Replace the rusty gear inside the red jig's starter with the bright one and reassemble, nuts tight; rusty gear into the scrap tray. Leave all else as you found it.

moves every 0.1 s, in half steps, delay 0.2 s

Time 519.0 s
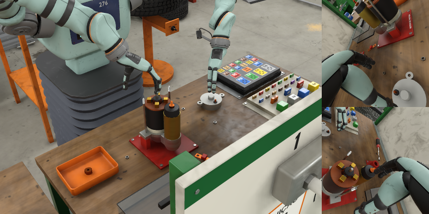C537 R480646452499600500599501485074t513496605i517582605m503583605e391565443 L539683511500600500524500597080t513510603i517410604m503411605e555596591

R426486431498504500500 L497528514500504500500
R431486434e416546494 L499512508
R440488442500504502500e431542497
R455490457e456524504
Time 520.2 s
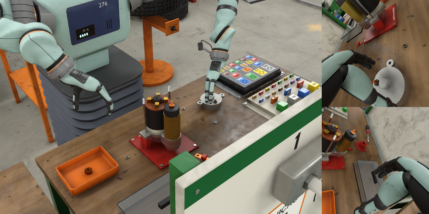C537 R455642428500600500598500480074t513496605i517582605m503583605e362578442 L539693515500600500529500596080t513510603i517410604m503411605e556600590

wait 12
L498498502
L498502502
L498508502
L498516502
L498522502
L498524502
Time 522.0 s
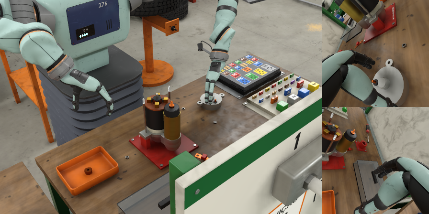C537 R455642428500600500598500480074t513496605i517582605m503583605e362578442 L539694515500600500529500596080t513510603i517410604m503411605e557601589

L498520502
L500512502
L498506502
hold
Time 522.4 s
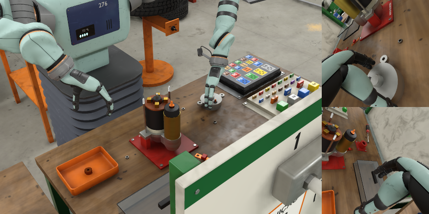C537 R455642428500600500598500480074t513496605i517582605m503583605e362578442 L539699515500600500529500596080t513510603i517410604m503411605e558605588

hold
hold
Lt500490502i500509502m500505500
hold
Lt500491501i500508501
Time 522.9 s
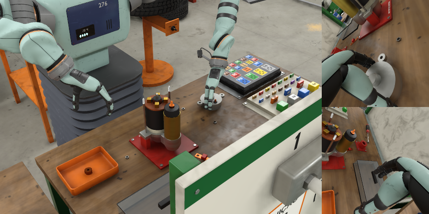C537 R455642428500600500598500480074t513496605i517582605m503583605e362578442 L539700515500600500529500596080t513510603i517411604m503411605e558605588

Lt500497500i500501500m500505500
Lt500501500i500499500m500505500
Lm500505500
Lt500492501i500505501m500501500
Lt500479501i500512501m500503500
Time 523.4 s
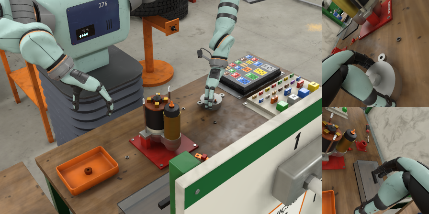C537 R455642428500600500598500480074t513496605i517582605m503583605e362578442 L539700515500600500529500596075t513504604i518416605m503417605e558605588

Lt501469499i500519501m500507500
Lt501469498i499519501m500509500
Lt501470498i499520501m500510500
hold
hold
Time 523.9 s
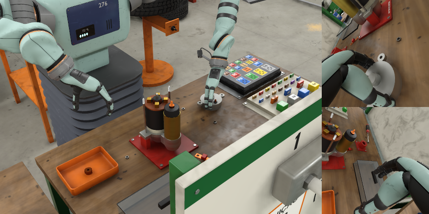C537 R455642428500600500598500480074t513496605i517582605m503583605e362578442 L539700515500600500529500596070t513500605i518418605m503417605e558605588

hold
L500492500
L498486500
L493474497
L487458491
L479440482500498500500
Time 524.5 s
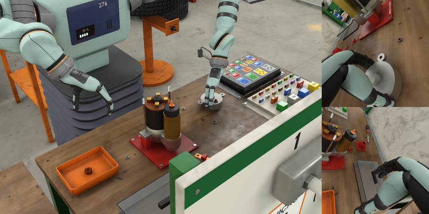C537 R456642428500600500598500480074t513496605i517582605m503583605e362578442 L539699515500600500529500596070t513500605i518418605m503417605e557604588

L469426472500496500500
L460418462500496500500
L455414457500496500500
L452414454500494500500
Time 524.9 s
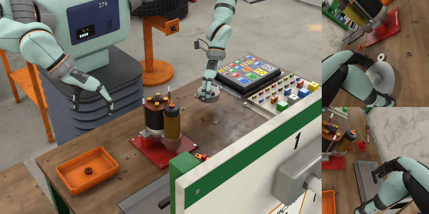C537 R455642428500600500598500480074t513496605i517582605m503583605e362578442 L534685510500600500527500596070t513500605i518418605m503417605e556598589

L452414454500494500500
L452414454500496500500
L454416455498496500500e490456455
L452420452498494500500
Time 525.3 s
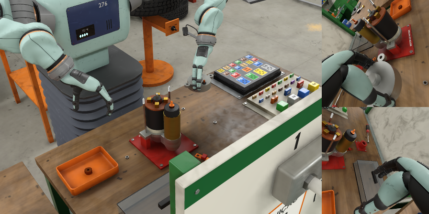C537 R455642428500600500598500480074t513496605i517582605m503583605e362578442 L524667499500600500523500597070t513500605i518418605m503417605e555591582

L449428449500494502500
L443446444500494502500
L436462439500494500500
L431480432498492500500
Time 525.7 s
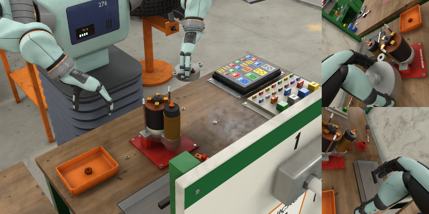C537 R455642428500600500598500480074t513496605i517582605m503583605e363578442 L513651488500600500519500598070t513500605i518418605m503417605e552582569

L430496430498492500500e465482398
L438506439498494500500
L450512452498494500500
L469514472
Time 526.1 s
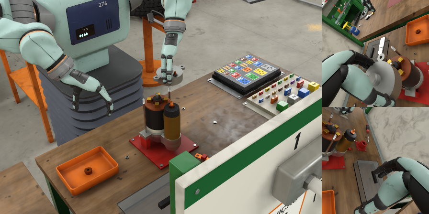C537 R455643428500600500598500480074t513496605i517582605m503583605e362579442 L499648473500600501513499599070t513500605i518418605m503417605e545577548

L484514489
L496508499
L502502502
hold
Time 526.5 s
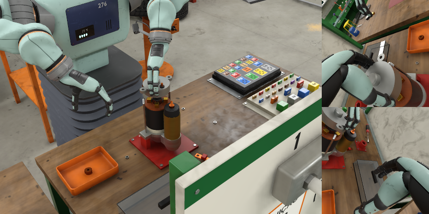C537 R455642428500600500598500480074t513496605i517582605m503583605e362578442 L493652467501600500511500599070t513500605i518418605m503417605e542579541

hold
hold
hold
hold
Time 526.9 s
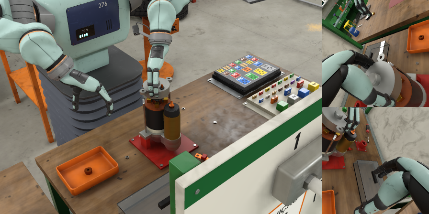C537 R455642428500600500598500480074t513496605i517582605m503583605e362578442 L493652467500600500511500599070t513500605i518418605m503417605e542579541

L501496504
hold
hold
Li499521501m501511500
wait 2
L501498504
L499500504
L499504504
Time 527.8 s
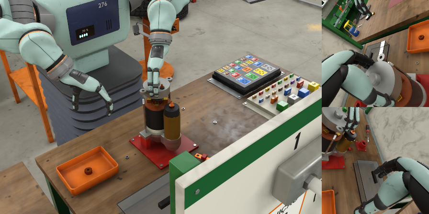C537 R455642428500600500598500480074t513496605i517582605m503583605e362578442 L493652467500600500511500599070t513500605i518418605m503417605e542579541

L499508504
L499514504500502500500
L499520504
L499526504
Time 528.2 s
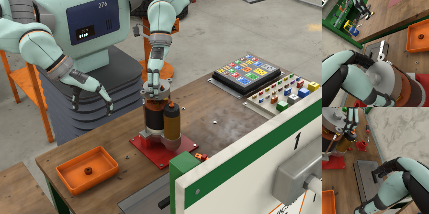C537 R455642428500600500598500480074t513496605i517582605m503583605e362578442 L493654467500600500511500599070t513500605i518418605m503417605e543581540

L499526504
L500520502
L500512502
L499506504
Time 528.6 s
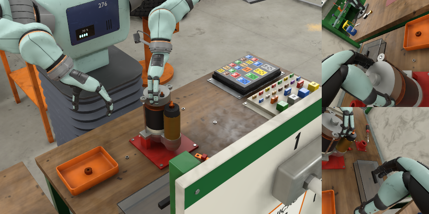C537 R455642428500600500598500480074t513496605i517582605m503583605e362578442 L493660467501600500512500599070t513500605i518418605m503417605e544585538

hold
hold
hold
Ri500501500m500499500
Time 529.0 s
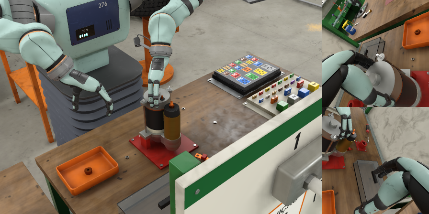C537 R455642428500600500598500480074t513496605i517582605m503583605e362578442 L493662467501600500512500599070t513500605i518418605m503417605e544586538

Rt500499500i499502500m500488499
Rt500496499i497504499m500469488
Rt500495499i496505499m501458469
Rt500495499i496505499m502467462
Ri498503499m502483472
hold
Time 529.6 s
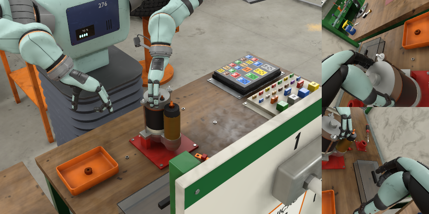C537 R455642428500600500598500480061t513491604i514588604m504541579e362578442 L493662467501600500512500599070t513500605i518418605m503417605e544586538

Rm500498494
Rm500500496
L502498502t500485500i499510501m501505500
Lt500499500i500501500m500501500
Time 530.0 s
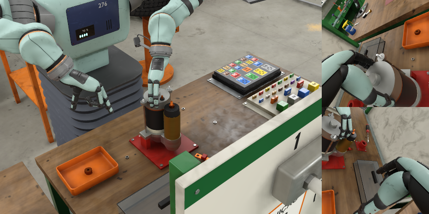C537 R455642428500600500598500480060t513490603i513587604m505537564e362578442 L493662467501600500512500599070t513500605i518418605m503417605e544586538

Rm500500499 Lt500501500i500499500m500499500
Lt500501500i500498500m500498500
Lt500501500i500498500m500498500
Lt500502500i500498500m500497500
Lt500507499i500495499m500495500
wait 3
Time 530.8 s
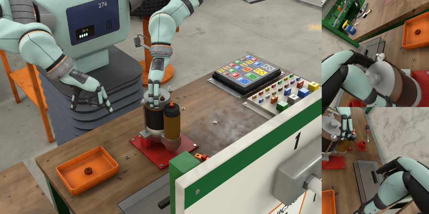C537 R455642428500600500598500480060t513490603i513587604m505537562e362578442 L493662467501600500512500599080t513510603i518411604m503411605e544586538

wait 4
R501502504500502500500t500505501i500494501 L499496504
R504514509500504500500t501509500i500489495 L499492504
R509534516500510502500t500511495i500488491 L500484502
R516556523500518500500t500513489i500492489e534508480 L500472502
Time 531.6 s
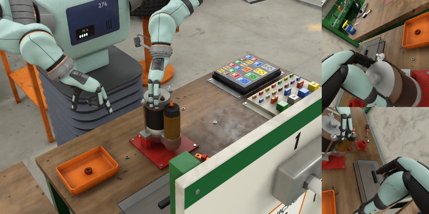C537 R456644428500600500598500479052t513494604i513581606m505537562e363578441 L493661467501600500512500599080t513510603i518411604m503410605e544586538

R521576530498522500500t500512487i500492488e548520471 L505462507
R522588535498526500500t500511490i500490493 L514454513
R525594537500528500500t501511495i501489496 L531452520500498500500
R525594537500530498500t501510498i501491499 L549458532500496500500
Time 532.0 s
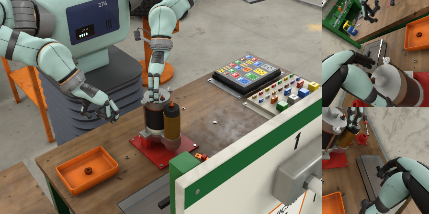C537 R460660434499600500593501464030t513509592i513567592m505537562e373582436 L494654468501600500512500599080t513510603i518411604m503410605e543581542

R527594538498530498500t501512499i501490500 L565468543500496500500
R527594538498530498500i501495501 L576478549500494500500
R526590535500528498500i501495500e583578479 L581484554500494500500e522502588
R521580530500524498500t500502500i500499500e573570489 L583486555502496500500
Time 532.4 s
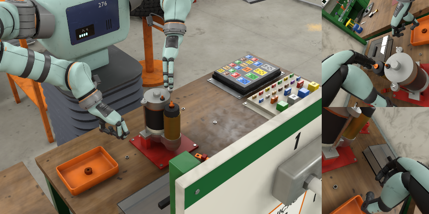C537 R465682442499600500583500444012t514522590i514556592m505537562e390597428 L508647476500600499509501600080t513510603i518411604m503410605e549579558

R516564525498520500500t499495500i500496499 L583484555502496500500
R509542516498514500500t500496500i500499500 L584484553500494500500
R504520509500508500500t500501500 L576484549500494500500
R499508504t501503499i501498499m500500499 L567488543
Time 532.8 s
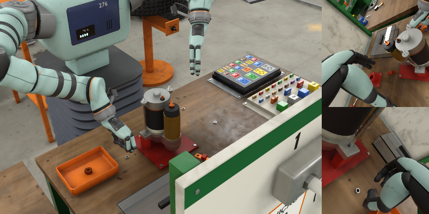C537 R470697447500600500574500432012t514521590i515554591m505537562e403610427 L527644488500600499505501600080t513510603i518411604m503410605e552581579

R498500502t500501500i499500500m500499500 L551490534502496498500
Rt500501500i500499500 L532492522
Rt500504499i500496499m500500499 L518494512
Rt500501500i500499500m500501500
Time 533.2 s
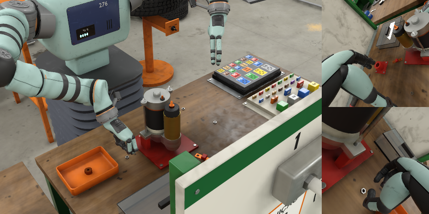C537 R470698448499600500573500431009t514523590i515553591m505536562e404611427 L538643495500600500502500600080t513510603i518411604m503410605e551584590

Rt501501500i500501500
Rm500500501
Rt500500501
hold
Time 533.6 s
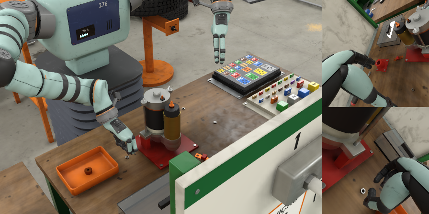C537 R470698447499600500573500431007t515525590i515553591m505537562e404611427 L540643496500600500502500600080t513510603i518411604m503410605e551585590

hold
L496496499
hold
L496498499
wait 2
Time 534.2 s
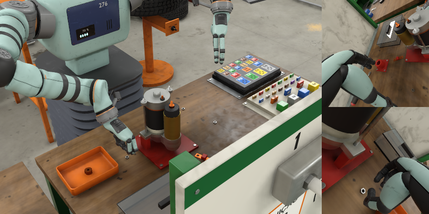C537 R470698447499600500573500431007t514525591i515553591m505537562e404611427 L539643495500600500502500600080t513510603i518411604m503410605e551584590

hold
hold
L498496502
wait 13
R498502502500498500500
R498508502500496500500
R498516502498494498500
R498522502498494498500
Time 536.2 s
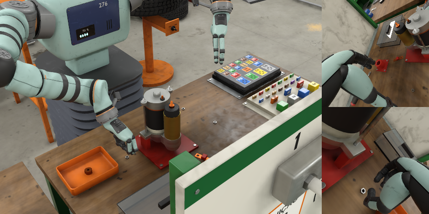C537 R470699447499600500573501432007t514525591i515553591m505537562e404612427 L539643495500600500502500600080t513510603i518411604m503410605e551584590

R498524502500496500500
R498522502500496500500
R498514502
R498504502
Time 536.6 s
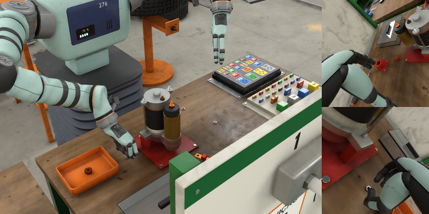C537 R470704448500600500576500435007t514525591i515554591m505537562e404616427 L539643495500600500502500600080t513510603i518411604m503410605e551584590

R498500502
hold
hold
Rt500503500i500498501
